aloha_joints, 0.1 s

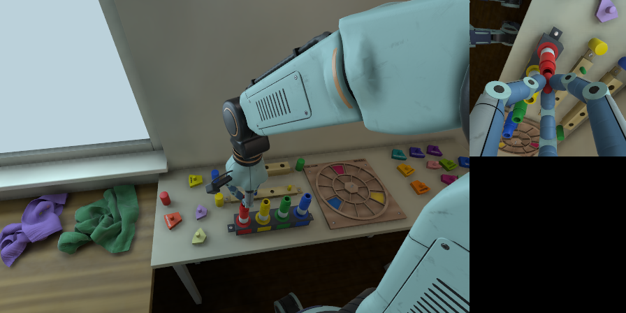R joints 0 -5 129 0 47 20, 308 3 167, 0 0 -100, 94 -34 -1, 7, tips 0 -11 146, 10 6 146, -10 6 146. Torso joints 234. Base. Camera 44 173 661, 59 -32 -74, -47 -88 0
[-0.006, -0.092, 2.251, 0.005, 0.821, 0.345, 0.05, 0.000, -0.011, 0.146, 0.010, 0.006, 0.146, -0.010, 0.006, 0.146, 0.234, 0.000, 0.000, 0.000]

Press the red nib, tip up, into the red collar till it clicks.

[-0.012, -0.081, 2.255, -0.008, 0.810, 0.360, 0.00, 0.000, -0.001, 0.141, -0.003, -0.002, 0.138, 0.002, -0.001, 0.139, 0.234, 0.000, 0.000, 0.000]
